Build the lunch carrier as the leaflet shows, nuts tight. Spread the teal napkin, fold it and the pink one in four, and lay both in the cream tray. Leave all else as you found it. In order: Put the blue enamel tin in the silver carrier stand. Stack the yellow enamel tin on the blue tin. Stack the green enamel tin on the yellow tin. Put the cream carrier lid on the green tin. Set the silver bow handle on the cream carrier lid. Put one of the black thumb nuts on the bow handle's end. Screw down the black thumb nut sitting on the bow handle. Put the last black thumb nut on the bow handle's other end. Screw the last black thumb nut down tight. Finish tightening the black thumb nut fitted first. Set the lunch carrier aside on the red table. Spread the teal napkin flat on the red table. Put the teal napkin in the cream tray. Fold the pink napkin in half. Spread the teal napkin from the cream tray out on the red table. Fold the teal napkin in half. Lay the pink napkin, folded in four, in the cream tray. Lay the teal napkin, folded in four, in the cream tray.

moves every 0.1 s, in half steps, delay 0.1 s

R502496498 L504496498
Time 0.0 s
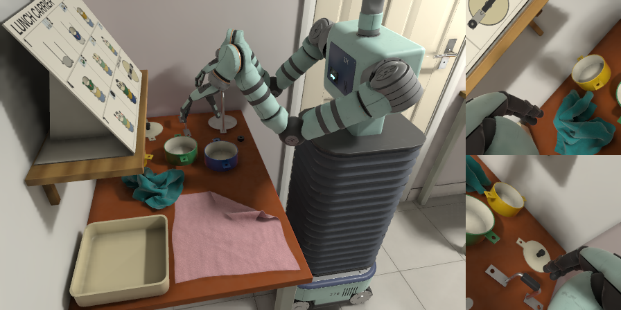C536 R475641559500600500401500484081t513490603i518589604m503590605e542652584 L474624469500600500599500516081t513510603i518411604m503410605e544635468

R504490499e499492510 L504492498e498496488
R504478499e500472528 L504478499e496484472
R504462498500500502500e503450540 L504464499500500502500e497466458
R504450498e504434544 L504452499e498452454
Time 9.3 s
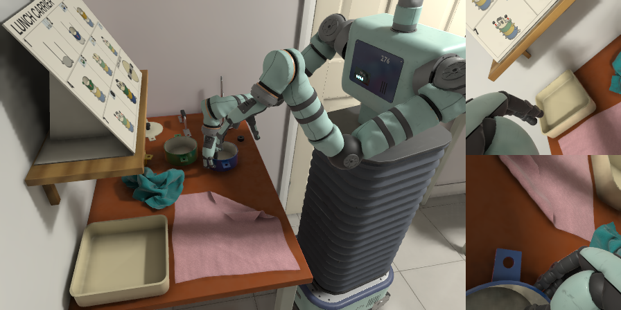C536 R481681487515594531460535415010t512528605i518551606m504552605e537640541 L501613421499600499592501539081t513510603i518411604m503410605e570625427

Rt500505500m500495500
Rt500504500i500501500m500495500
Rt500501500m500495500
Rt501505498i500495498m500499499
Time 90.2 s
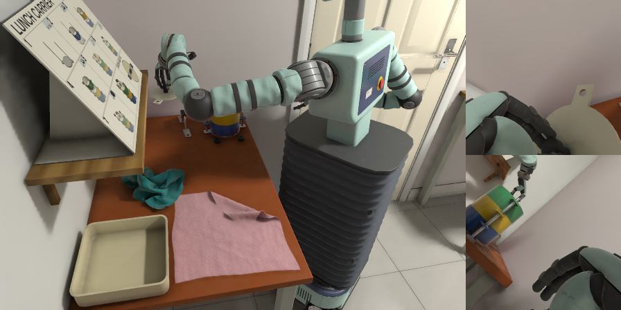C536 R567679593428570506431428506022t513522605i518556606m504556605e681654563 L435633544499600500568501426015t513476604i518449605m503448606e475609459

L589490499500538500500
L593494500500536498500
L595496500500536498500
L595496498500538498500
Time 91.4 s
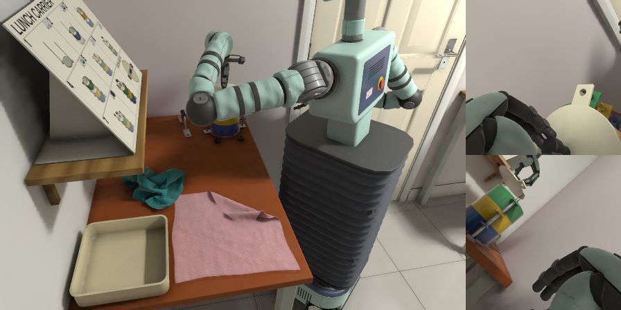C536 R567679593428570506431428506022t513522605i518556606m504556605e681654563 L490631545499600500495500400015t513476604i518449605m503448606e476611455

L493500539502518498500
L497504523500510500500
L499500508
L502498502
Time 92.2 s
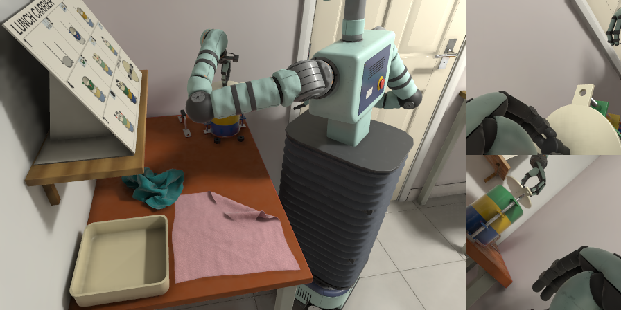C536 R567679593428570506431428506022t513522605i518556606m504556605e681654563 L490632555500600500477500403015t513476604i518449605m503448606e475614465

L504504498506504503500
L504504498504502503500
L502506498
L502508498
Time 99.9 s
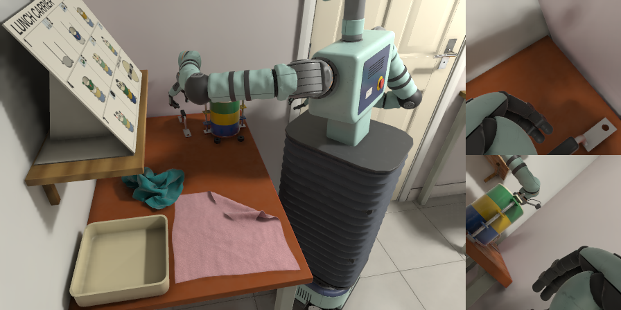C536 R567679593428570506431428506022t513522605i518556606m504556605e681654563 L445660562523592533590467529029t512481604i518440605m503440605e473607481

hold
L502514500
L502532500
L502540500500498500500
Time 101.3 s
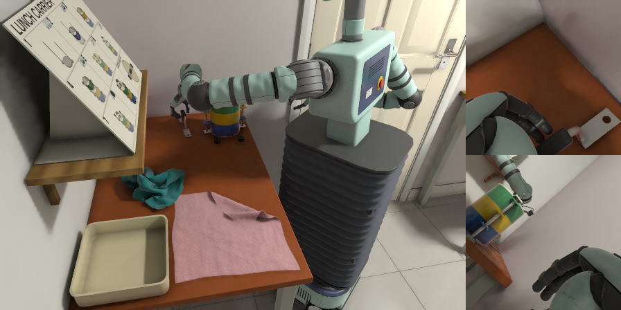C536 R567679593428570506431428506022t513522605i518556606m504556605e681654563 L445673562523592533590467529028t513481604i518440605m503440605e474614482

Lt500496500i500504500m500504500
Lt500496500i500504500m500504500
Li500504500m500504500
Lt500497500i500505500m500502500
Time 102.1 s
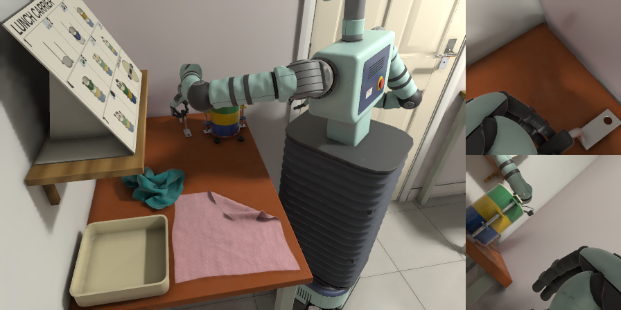C536 R567679593428570506431428506022t513522605i518556606m504556605e681654563 L445673562523592533590467529018t513477605i518448606m503446605e474614482

Lt502482494i499509496m501505498
Lt501485495i499509497
Li500510497m500506498
hold
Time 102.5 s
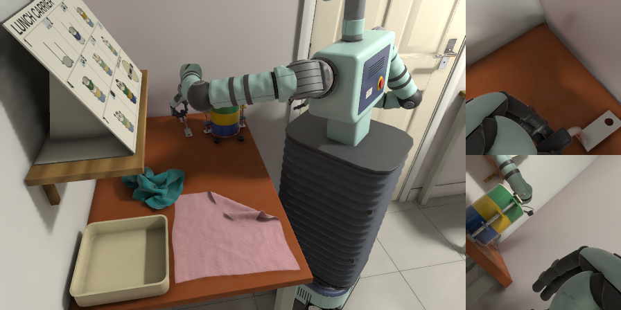C536 R567679593428570506431428506022t513522605i518556606m504556605e681654563 L445673562523592533590467529014t513474604i517448605m504447605e474614482

hold
Lt501493498i499505498m500503499
L502496498t500499500i499500500m501500500
Lt500501500i499499500m500499500
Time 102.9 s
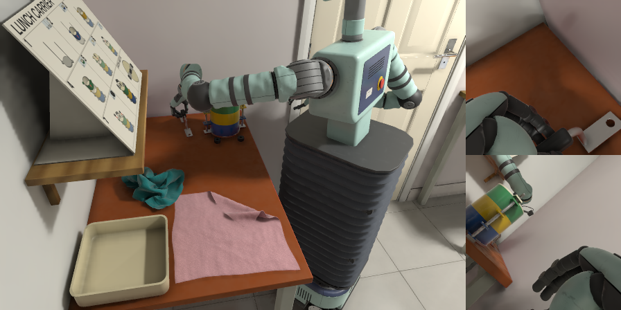C536 R567679593428570506431428506022t513522605i518556606m504556605e681654563 L445673562523592533590467529014t513474604i518448605m503447605e474614482

Lt500501500i500498500m500498500
Lt500502500i500498500m500497500
Lt500502500i500497500m500497500
Lt500504500i500496500m500496500
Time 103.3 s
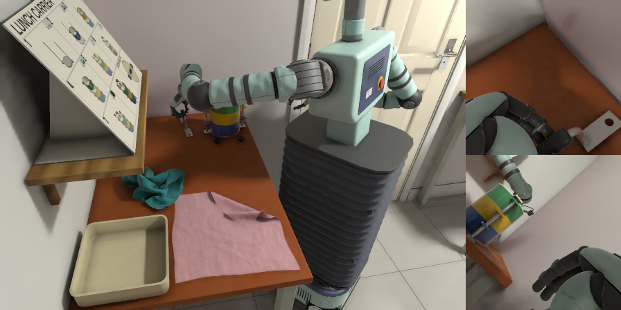C536 R567679593428570506431428506022t513522605i518556606m504556605e681654563 L445673562523592533590467529019t513476604i517446605m504444605e474614482

Lt500503500
hold
hold
hold
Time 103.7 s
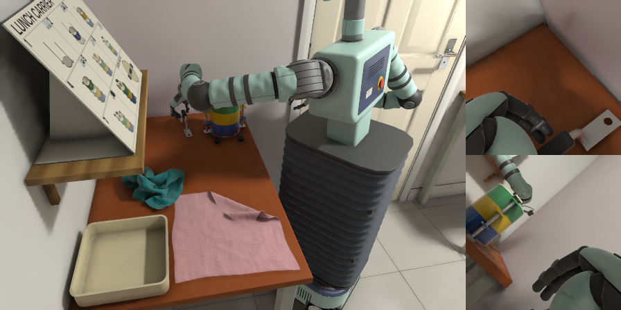C536 R567679593428570506431428506022t513522605i518556606m504556605e681654563 L445673562523592533590467529025t513480604i517442605m504441605e474614482

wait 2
L500496500
hold
L502494498
L502488498
L502476500i500499500m500499500
L502464500t500501500i500498500
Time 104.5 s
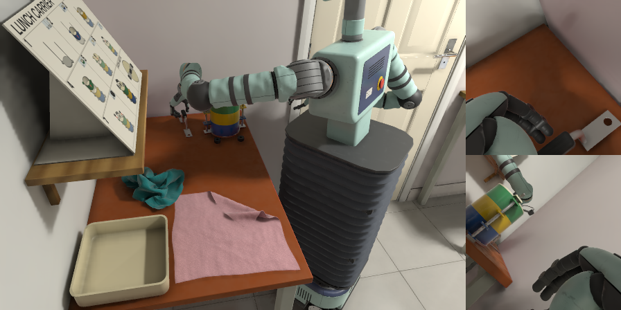C536 R567679593428570506431428506022t513522605i518556606m504556605e681654563 L445671562523592533590467529026t513480604i517442605m504441605e474613482

L502452498
L502452498
L502462498t500501500
L502474500
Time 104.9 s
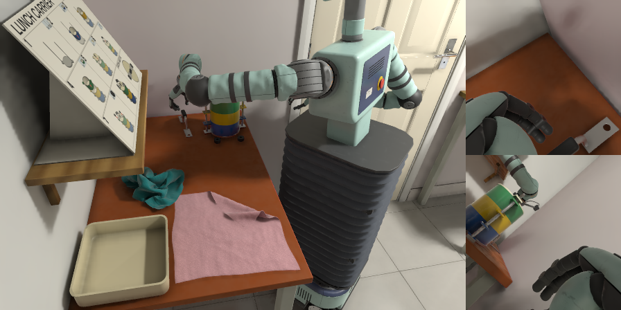C536 R567679593428570506431428506022t513522605i518556606m504556605e681654563 L445662562523592533590467529028t512480604i517440605m504440605e473609481

hold
hold
hold
L502496498499500504500
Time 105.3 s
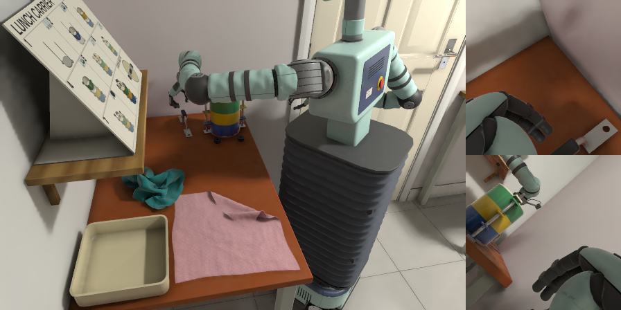C536 R567679593428570506431428506022t513522605i518556606m504556605e681654563 L445660562523592533590467529028t512481604i517440605m504440605e473607481

L502494500497500508500
L504494499497500508500
L504496499497498508500
hold
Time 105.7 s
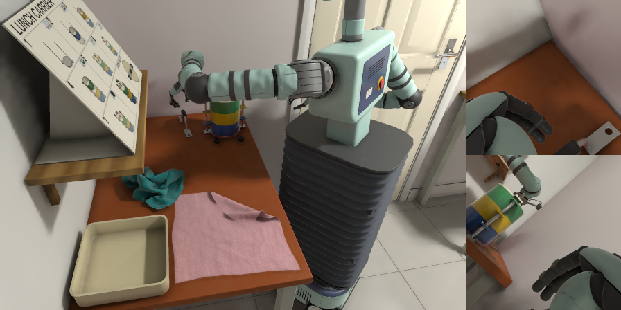C536 R567679593428570506431428506022t513522605i518556606m504556605e681654563 L445660562519593531591472530028t512481604i517440605m504440605e473607481

L502498498498500502500
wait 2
L502496500
hold
L502506498
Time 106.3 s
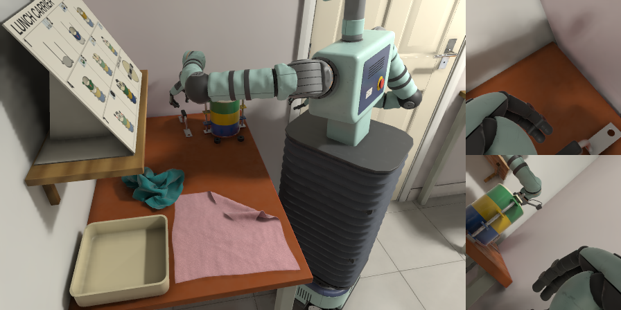C536 R567679593428570506431428506022t513522605i518556606m504556605e681654563 L445660562516594530592475531028t512481604i517440605m504440605e473607482

L502524498
L502536500
L502542500
L502540498
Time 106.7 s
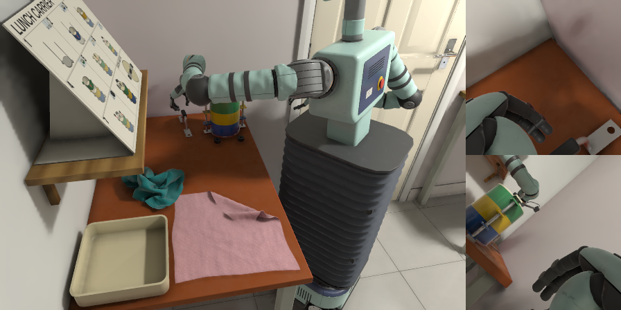C536 R567679593428570506431428506022t513522605i518556606m504556605e681654563 L445665562516594530592475531028t512481604i517440605m504440605e473609482

L502530498
L504518499
hold
hold
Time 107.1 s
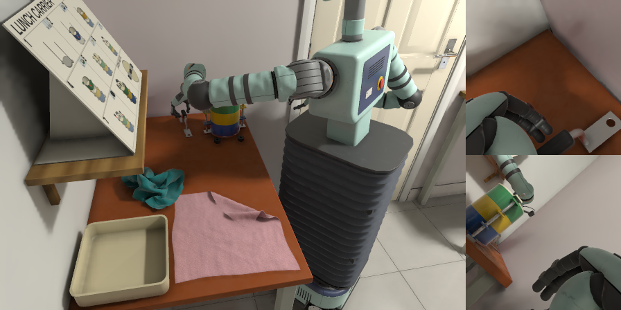C536 R567679593428570506431428506022t513522605i518556606m504556605e681654563 L445672562516594530592475531028t512481604i517440605m504440605e474613483

hold
Lt500496500i500504500m500505500
hold
Li500504500m500505500
Lt500497500i500504500m500505500
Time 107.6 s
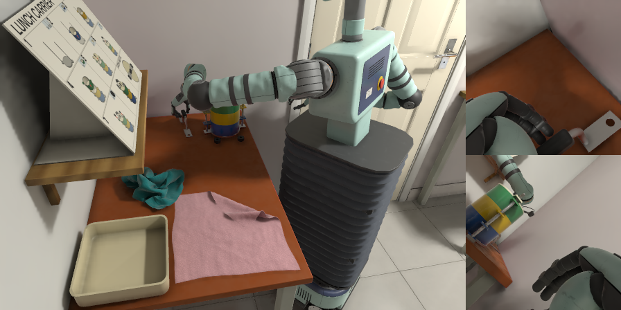C536 R567679593428570506431428506022t513522605i518556606m504556605e681654563 L445673562516594530592475531022t512478604i517444605m504444605e474613483

Lt500497500i500504500m500505500
Lt500497500i500504500m500505500
Lt500502500i500504500m499500500
Li500504500
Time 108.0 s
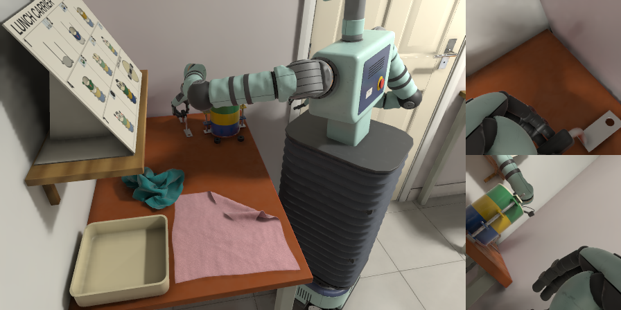C536 R567679593428570506431428506022t513522605i518556606m504556605e681654563 L445673562516594530592475531016t512477604i517448605m504448606e474613483

Li500505500m500499499
Lt501496499i500501499m500502499
Lt501489498i500504498m501504499
Lt502483496i500507497m500506499
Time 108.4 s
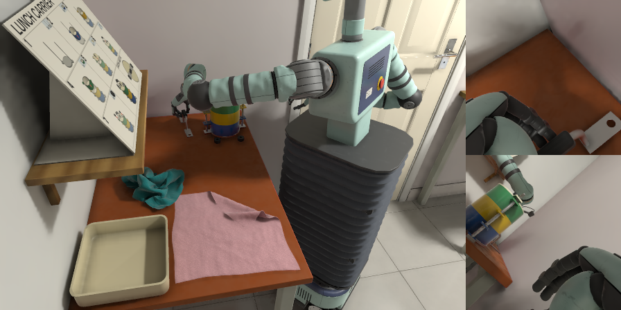C536 R567679593428570506431428506022t513522605i518556606m504556605e681654563 L445673562516594530592475531017t513478604i517450605m503448605e474613483

Lt501483495i500510496m500506498
Lt501485496
Lm501506497
hold
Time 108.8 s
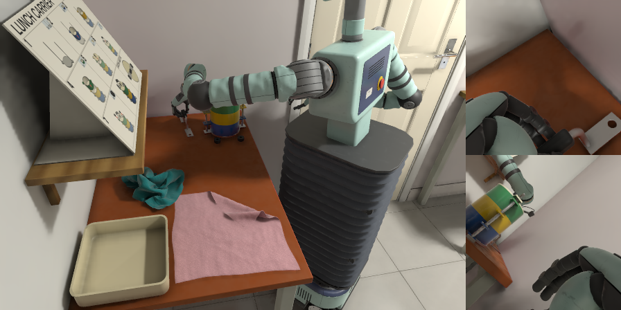C536 R567679593428570506431428506022t513522605i518556606m504556605e681654563 L445672562516594530592475531013t513475604i518450605m503449605e474613483

hold
L500482498
L502462498500502500500
L504442499500508500500
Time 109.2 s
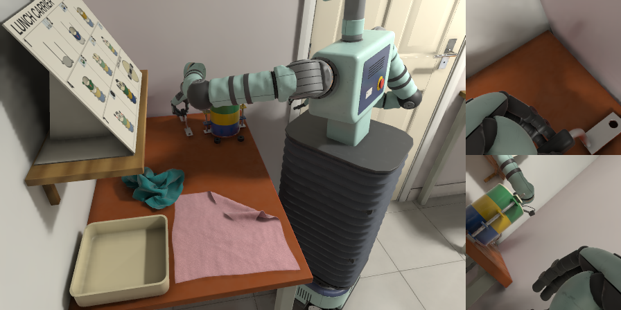C536 R567679593428570506431428506022t513522605i518556606m504556605e681654563 L445670562516594530592475531013t513475604i518451605m504449605e474613483

L506430499500516500500
L506426497500526502500
L506430497500532502500
L508430499502536500500
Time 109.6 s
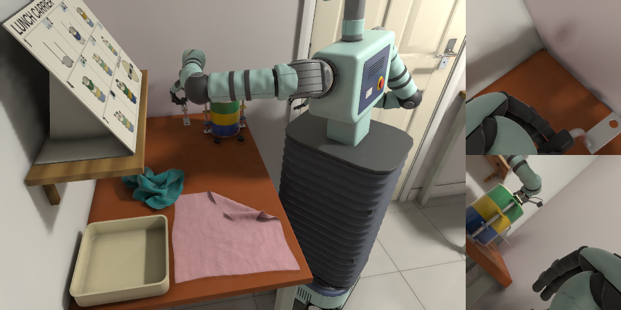C536 R567679593428570506431428506022t513522605i518556606m504556605e681654563 L446656561519594527596476516013t513475604i518451605m504449605e473606480

L510432499502536500500
L508432499500536502500
L508432499500536502500
L508432499500536500500
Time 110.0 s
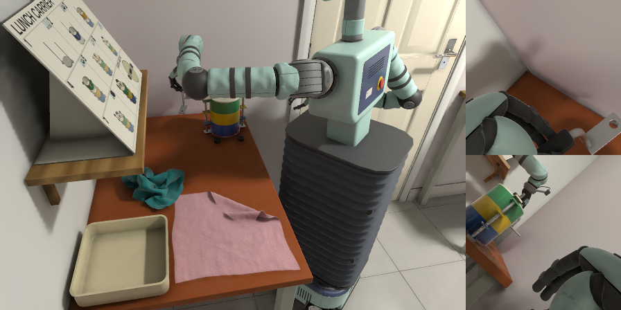C536 R567679593428570506431428506022t513522605i518556606m504556605e681654563 L448642561525594522597477489013t513475604i518451605m504449605e472600476

L510432499502538500500
L512436498502536500500
L518442498500536502500
L528452496500536502500
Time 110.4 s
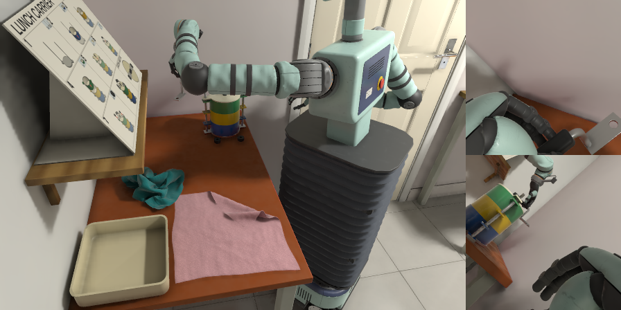C536 R567679593428570506431428506022t513522605i518556606m504556605e681654563 L450628561530594514590477463013t513475604i518451605m504449605e472596473

L538462495502536500500
L547476492502536500500
L555488491500536502500
L561494490500536502500
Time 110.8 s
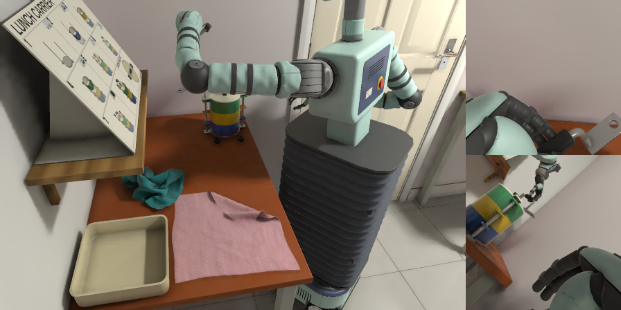C536 R567679593428570506431428506022t513522605i518556606m504556605e681654563 L459622560532595507576479439013t513475604i518451605m504449605e472594471

L565496490500536500500t502485495i499509497
L567496489500536500500
L567496491500536500500
L565496492500536500500
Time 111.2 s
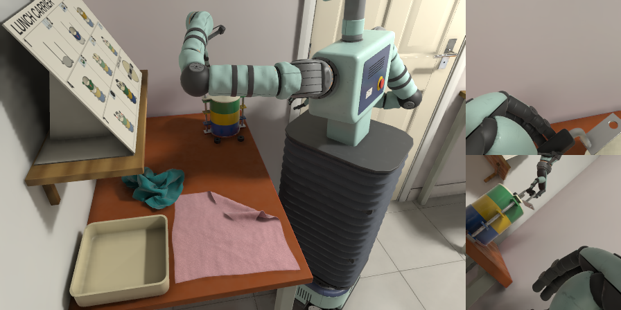C536 R567679593428570506431428506022t513522605i518556606m504556605e681654563 L471622558531595499560480423013t513475604i518450605m504449605e473594468

L563498490500536500500
L557498491502532500500
L548498494502524500500
L534500496500516498500
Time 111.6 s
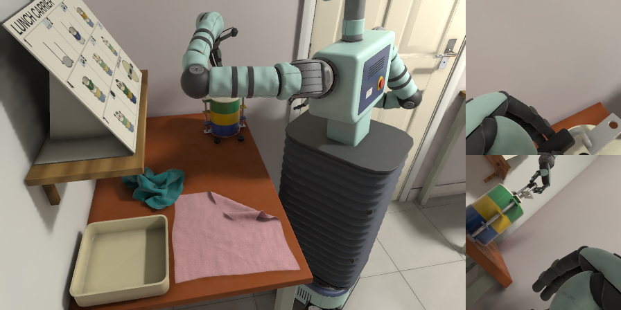C536 R567679593428570506431428506022t513522605i518556606m504556605e681654563 L486622556529595491536481409013t514475604i518450605m504449605e473596467

L520504497498512498500
L510502497
hold
hold
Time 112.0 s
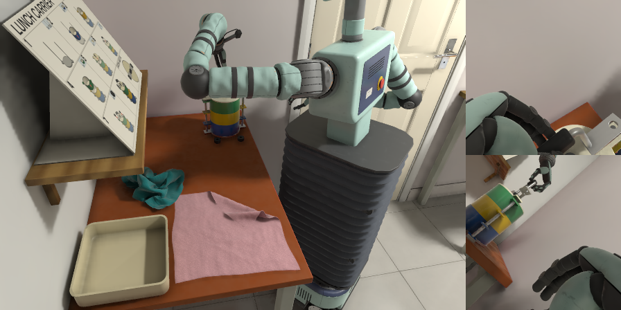C536 R567679593428570506431428506022t513522605i518556606m504556605e681654563 L489623555529595488529480406013t514475604i518450605m504449605e473596468

hold
L502502500506500501500
L504508499508502503500
L502510498506502501500
L502512498m500507497
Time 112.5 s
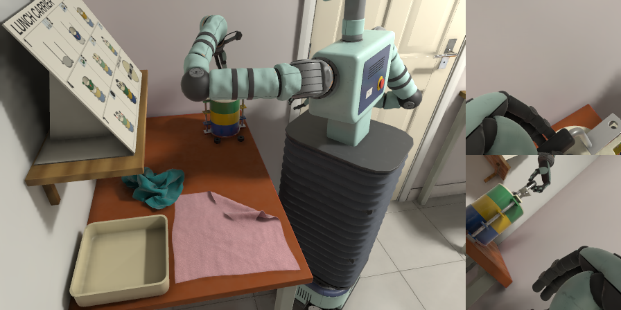C536 R567679593428570506431428506022t513522605i518556606m504556605e681654563 L489624555528596491528483406013t514475604i518450605m504449605e473598467

L502512500
L502510500
hold
hold
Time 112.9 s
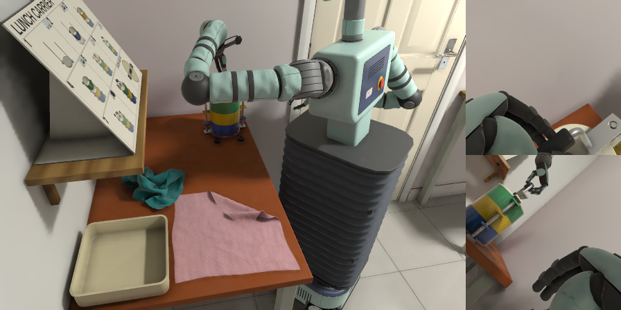C536 R567679593428570506431428506022t513522605i518556606m504556605e681654563 L489627555528596492528484405013t514475604i518450605m504449605e473600466

hold
L502506498502500502500
L501514496
L501514496
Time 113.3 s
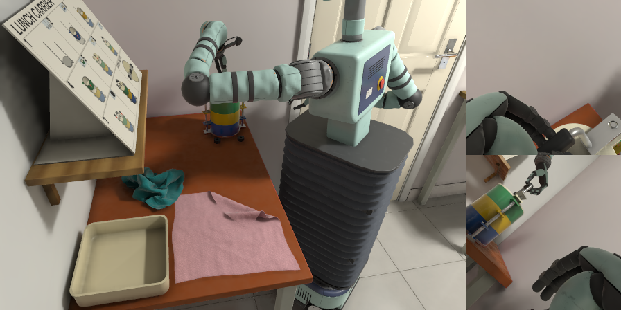C536 R567679593428570506431428506022t513522605i518556606m504556605e681654563 L489628555527596493528485405013t514475604i518450605m504449605e473601465

L502510498
hold
hold
hold
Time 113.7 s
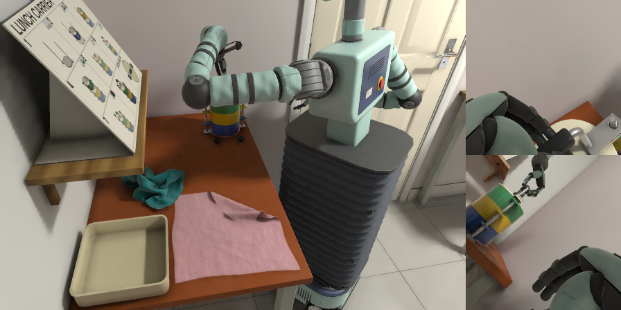C536 R567679593428570506431428506022t513522605i518556606m504556605e681654563 L489631555527596493528485405013t514475604i518450605m504449605e473602465

Lt500493498i499505498m500504498
Lt499500500i500501500m500501500
Lt500501500i500499500m500499500
Lt500501500i500498500m500498500
Lt500501500i500497500m500497500
